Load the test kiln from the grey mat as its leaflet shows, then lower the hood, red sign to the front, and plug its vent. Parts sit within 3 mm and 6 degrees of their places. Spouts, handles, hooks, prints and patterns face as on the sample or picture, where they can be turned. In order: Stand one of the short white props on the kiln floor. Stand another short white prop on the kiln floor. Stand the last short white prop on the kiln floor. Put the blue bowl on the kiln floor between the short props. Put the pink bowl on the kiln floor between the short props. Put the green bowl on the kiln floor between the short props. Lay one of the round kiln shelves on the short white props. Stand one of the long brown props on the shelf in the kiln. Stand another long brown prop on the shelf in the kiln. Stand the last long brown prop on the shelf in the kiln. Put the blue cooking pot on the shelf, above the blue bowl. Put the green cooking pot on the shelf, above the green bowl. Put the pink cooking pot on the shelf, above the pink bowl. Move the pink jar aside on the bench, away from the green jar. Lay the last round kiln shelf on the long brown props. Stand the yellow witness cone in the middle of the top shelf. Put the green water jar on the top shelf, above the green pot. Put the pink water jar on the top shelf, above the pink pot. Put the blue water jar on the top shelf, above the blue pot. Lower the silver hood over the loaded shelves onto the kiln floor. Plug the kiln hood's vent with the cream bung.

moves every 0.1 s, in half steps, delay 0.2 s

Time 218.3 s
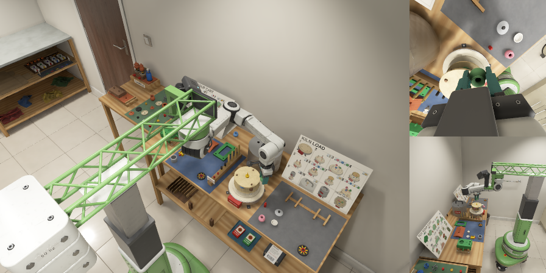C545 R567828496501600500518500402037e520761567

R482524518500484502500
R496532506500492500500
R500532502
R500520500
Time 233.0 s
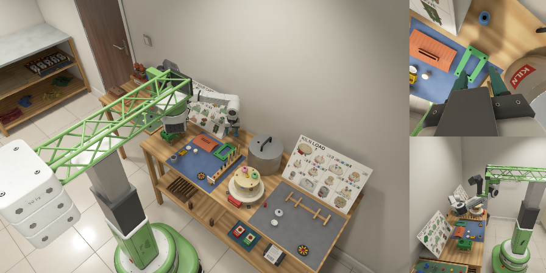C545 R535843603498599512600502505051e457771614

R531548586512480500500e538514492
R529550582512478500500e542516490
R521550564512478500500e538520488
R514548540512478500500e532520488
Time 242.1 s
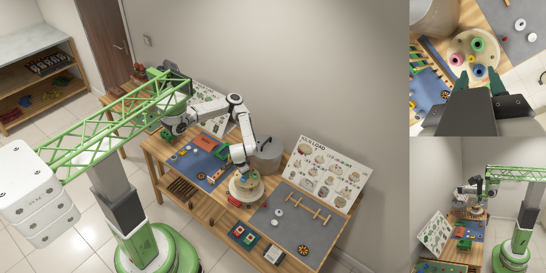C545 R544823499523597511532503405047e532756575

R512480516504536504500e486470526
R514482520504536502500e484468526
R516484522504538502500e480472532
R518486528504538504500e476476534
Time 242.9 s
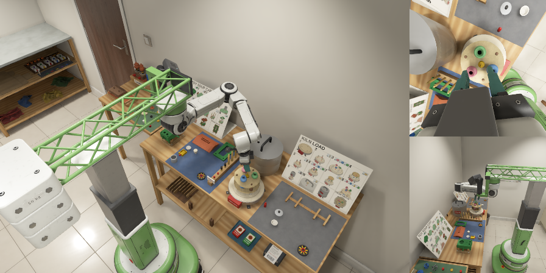C545 R551817508522597504480509402044e523744587

R528492542504538502500e470482528
R524494538504538504500e472482526
R522494534504536504500e476486522
R524494534504536502500
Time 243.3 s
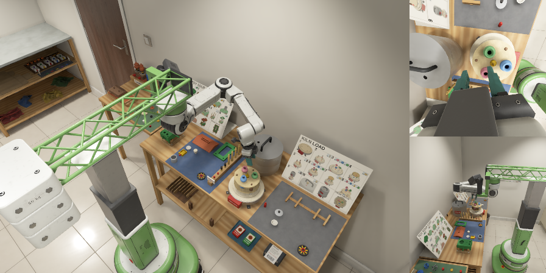C545 R557815517521598501453510412044e516741594

R524496534504538502500
R522498534504538504500
R522494532504538502500
R522494532504536502500
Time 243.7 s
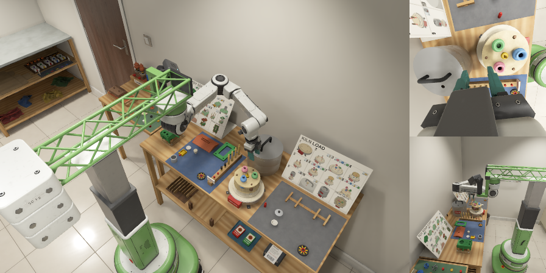C545 R562814525518598498431511429044e512740597

R522496534504536502500
R522496534504538504500
R522494534504538504500e490496508
R522494534504538502500e492496506
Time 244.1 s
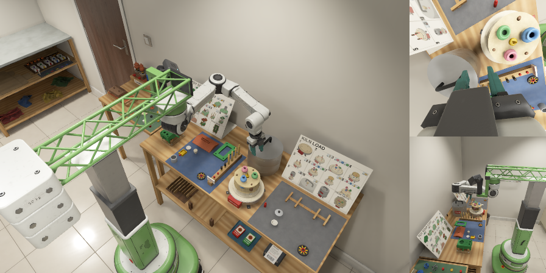C545 R567813533514599496412511454044e509741600

R522496536504538502500e494500504
R524496538504536502500e496500502
R526494540504536502500e496498502
R528492544504538502500
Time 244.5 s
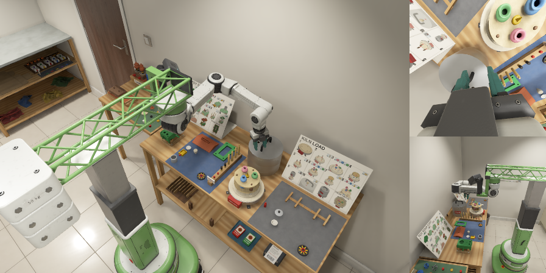C545 R572812540511599495403510478044e508740601

R528494546504538504500
R528498544504536504500
R526500538504536502500
R522502534504538502500
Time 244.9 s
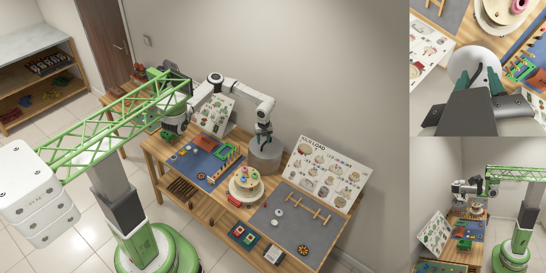C545 R578811549507600495400508505044e508741601

R518504530504538502500e508498494
R516506526504538502500
R514506522504538502500
R510508516504536504500
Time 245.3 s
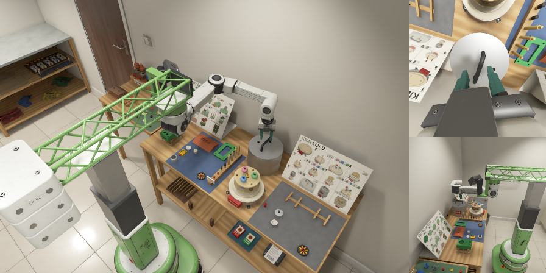C545 R582812557504600496406505533044e509742600

R508510512504536504500
R504512508504534502500
R500514506504530502500
R500520502502518502500e504506498
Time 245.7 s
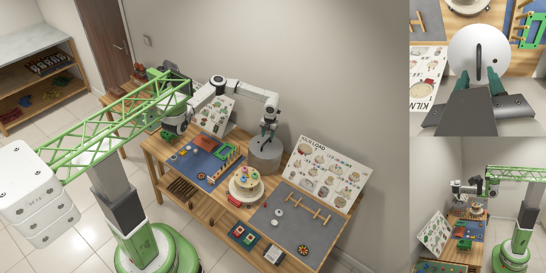C545 R584814560501600498418502558044e511744598

R500524500500508500500e504508498
R500518500
hold
hold
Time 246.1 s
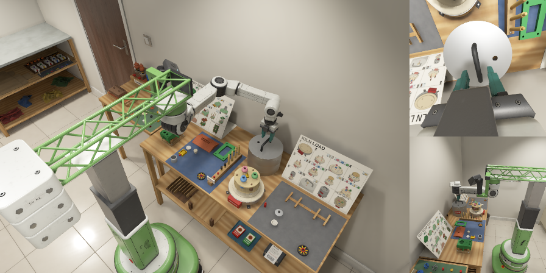C545 R584818561500600499426500567044e512746598

hold
hold
R500512498502500500500
R498526496
R498534496
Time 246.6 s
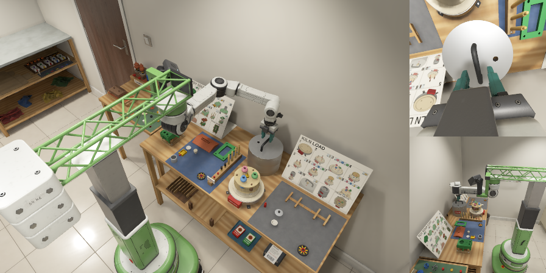C545 R585819561500600500426500567044e512746597

R498530500
R500518500
R500506500
hold
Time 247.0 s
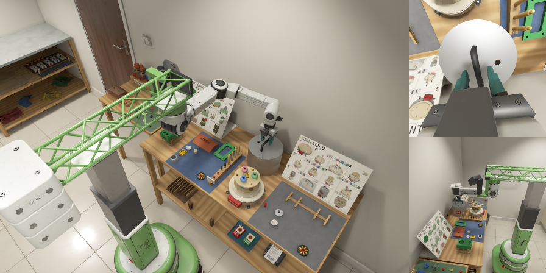C545 R584825560500600500426500567044e512750597

R498500500500500500460
R500498500500500500460
R500498500500500500460
hold
hold
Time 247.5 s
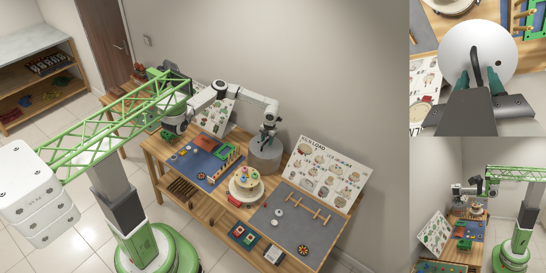C545 R584826560500600500426500567044e512750597

R500500500500500500464
hold
hold
hold
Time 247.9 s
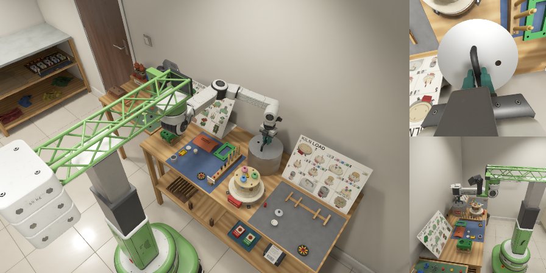C545 R584826560500600500426500567014e512750597

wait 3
R500478498
R500454498500496500500
R500424500500484500500
R500402500500474498500e498442502
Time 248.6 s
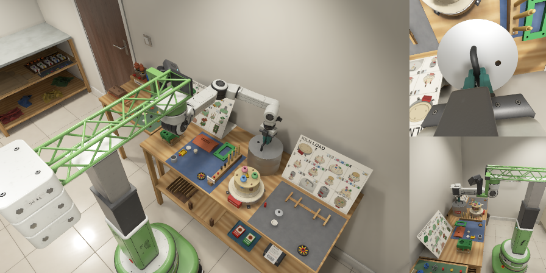C545 R584823560499600500425499566014e512748597

R500398500500468498500e492436504
R500400498500466498500e498442498
R498406494500466500500e498448496
R494410488500466500500e496450496
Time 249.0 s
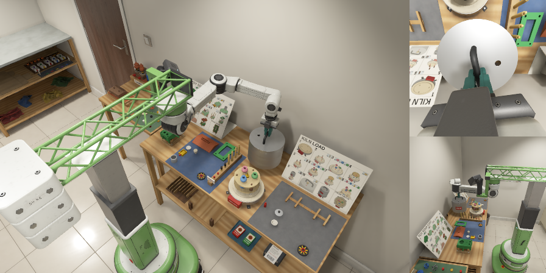C545 R584803560500600500412500547014e511737598

R488416480500464498500e494450496
R482422472502464498500e494450494
R476430464500464500500e496456492
R472440454500464500500e494458492
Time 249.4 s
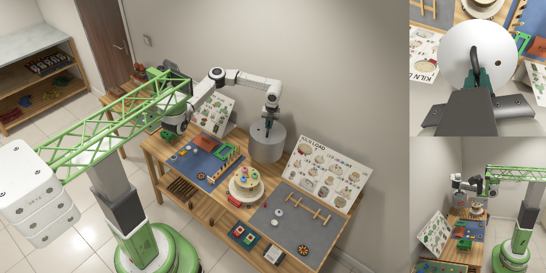C545 R582787556500600500402500520014e510727597

R467450446500464500500e496464492
R461456438500464500500e498460488
R459464432500466500500e500466488
R457470430500468500500e504468484
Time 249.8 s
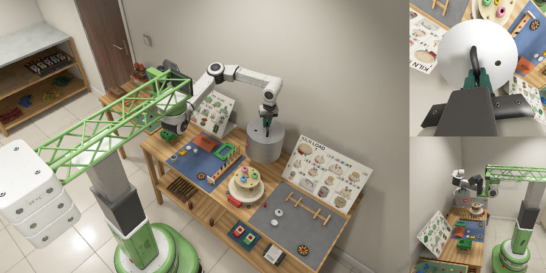C545 R574776543500600500401500488014e509719595

R457472428500468500500
R455472428500468500500e514494486
R455474428500470500500e518498484
R457476428498472500500e518486478
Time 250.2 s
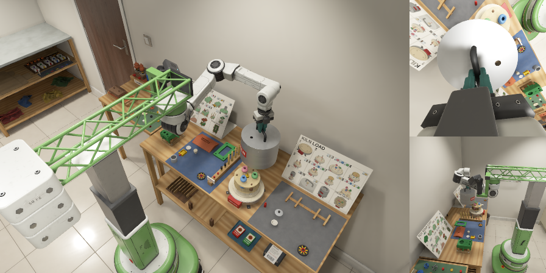C545 R565773530500600501406501466014e511715592

R457476430498472500500e524494474
R457478430500474500500e528500472
R461488438500472500500e524492472
R467494446500470500500e524498476
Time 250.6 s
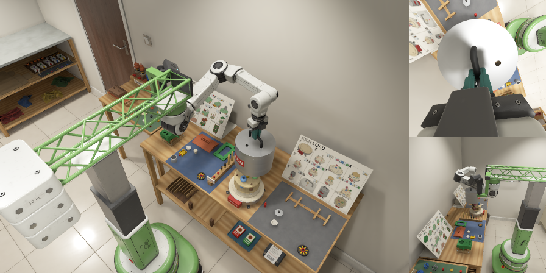C545 R556770514500600500416501446014e516714587

R476502464500472500500e524516482
R486508478500476502500e516516490
R494512490500482500500e508510496
R498516496500490500500e504508500
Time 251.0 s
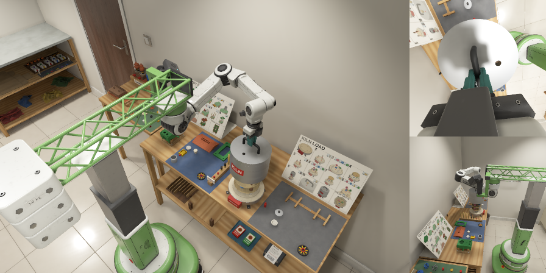C545 R550772506500600500429500429014e521716583

R500508500500496500500e500502502
Re500500500
R498490500e498494500
Re498494500
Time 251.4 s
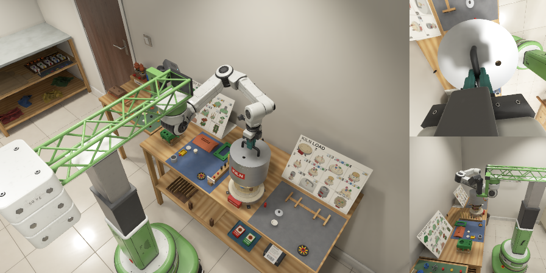C545 R550775506500600500433500426014e521718583

hold
hold
hold
R500506500
R500524500500498500500
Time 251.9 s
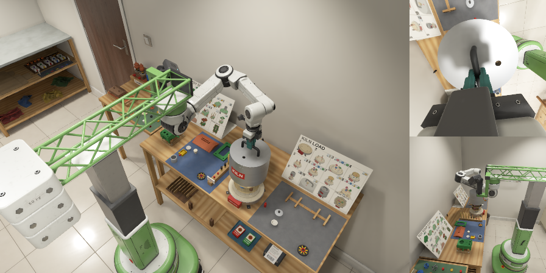C545 R550775506500600500433500426014e521717583

R500536500e504518504
R498540500e506520500
R498542500e506522502
R498544500e508524498
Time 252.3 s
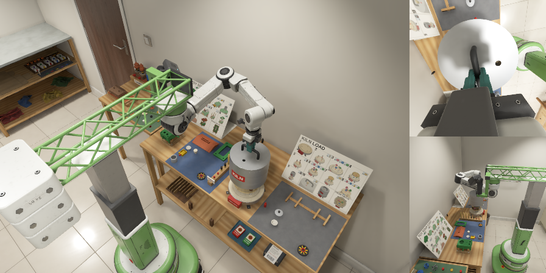C545 R550784506501600500434501425014e523722583

R500542500e506524502
R498542500e506524500
R498542500e506524500
R498542500e506526500
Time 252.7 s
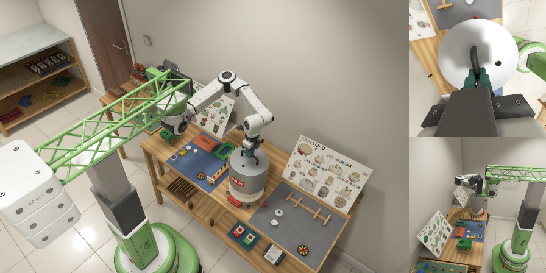C545 R550795506501600500434500425014e524728584

R500540498e506526500
R498540500e506524496
R498530500e504518498
R498518500e502508498
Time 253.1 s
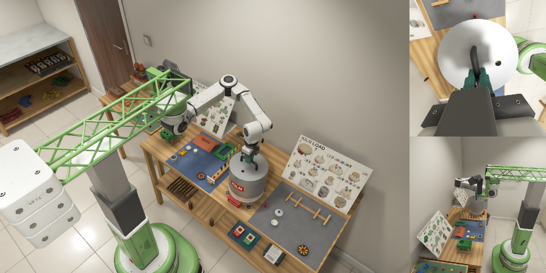C545 R550808506500600500434501425014e526735583

R500510500e502506498
R500508500e502508498
Re500500500
R498494498
